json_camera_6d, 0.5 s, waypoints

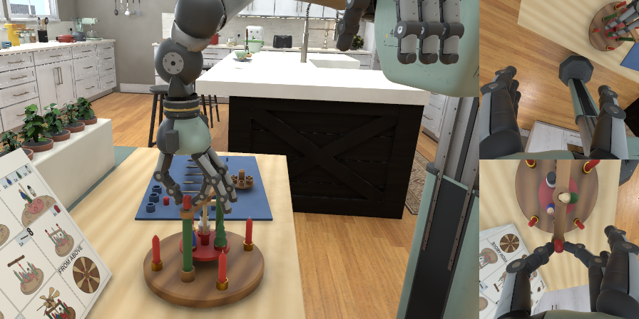R -93 66 681, 1 95 32, 98 6 -21, 11, tips 0 -15 144, 23 78 145, 0 13 146, -23 78 145. L 153 -128 417, -3 94 34, -27 -33 90, 126, tips 0 76 145, 23 -74 147, 0 -74 147, -23 -74 147. Base. Camera 493, 3 -94 -34
{"right": {"position": [-0.093, 0.066, 0.681], "rotation": [0.219, -0.314, 0.924, 0.976, 0.059, -0.212], "gripper": 0.011, "thumb": [0.000, -0.015, 0.144], "index": [0.023, 0.078, 0.145], "middle": [0.000, 0.013, 0.146], "ring": [-0.023, 0.078, 0.145]}, "left": {"position": [0.153, -0.128, 0.417], "rotation": [-0.963, 0.061, -0.264, -0.269, -0.334, 0.903], "gripper": 0.126, "thumb": [0.000, 0.076, 0.145], "index": [0.023, -0.074, 0.147], "middle": [0.000, -0.074, 0.147], "ring": [-0.023, -0.074, 0.147]}, "base": [0.000, 0.000, 0.000]}

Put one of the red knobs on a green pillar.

{"right": {"position": [-0.094, 0.069, 0.682], "rotation": [0.220, -0.314, 0.924, 0.976, 0.059, -0.212], "gripper": 0.000, "thumb": [0.000, -0.013, 0.143], "index": [0.023, 0.078, 0.145], "middle": [0.000, 0.008, 0.145], "ring": [-0.023, 0.077, 0.145]}, "left": {"position": [0.153, -0.128, 0.417], "rotation": [-0.963, 0.060, -0.264, -0.269, -0.333, 0.904], "gripper": 0.126, "thumb": [0.000, 0.076, 0.145], "index": [0.023, -0.074, 0.147], "middle": [0.000, -0.074, 0.147], "ring": [-0.023, -0.074, 0.147]}, "base": [0.000, 0.000, 0.000]}
